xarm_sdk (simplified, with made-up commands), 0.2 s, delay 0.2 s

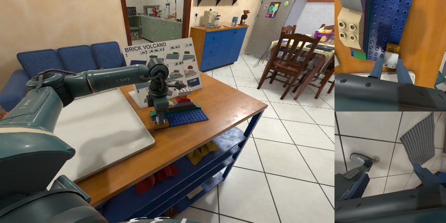R 6 -339 481, -43 0 -90, -69 -64 33, 110. L 460 285 909, 1 0 -100, -70 -71 -1, 31. Base. Head 30 39. Camera 103 43 1291, 67 39 -63, 50 -86 0
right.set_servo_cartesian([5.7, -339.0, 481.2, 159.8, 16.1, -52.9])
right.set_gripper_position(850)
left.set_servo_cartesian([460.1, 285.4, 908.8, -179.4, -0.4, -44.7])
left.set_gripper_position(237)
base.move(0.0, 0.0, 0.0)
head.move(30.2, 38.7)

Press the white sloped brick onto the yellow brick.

right.set_servo_cartesian([5.7, -338.9, 481.2, 159.8, 16.1, -52.9])
left.set_servo_cartesian([460.1, 285.3, 895.9, -179.5, -0.4, -44.8])
left.set_gripper_position(184)
base.move(-0.1, 0.1, 0.0)
